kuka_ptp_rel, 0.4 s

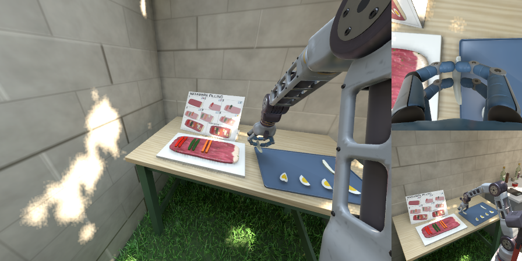R joints 16 22 105 0 31 90, 899 -165 88, 35 -10 -93, -27 -96 0, 0, tips 18 -10 128, 18 5 127, -18 14 131, -18 -14 131. Torso joints 309. Base. Camera 333 186 460, 89 -4 -46, -4 -100 0

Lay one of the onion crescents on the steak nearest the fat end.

PTP_REL {A1 -9.87, A2 0.31, A3 -1.02, A4 -8.74, A5 1.55, A6 18.70}
GRIP(0.2)
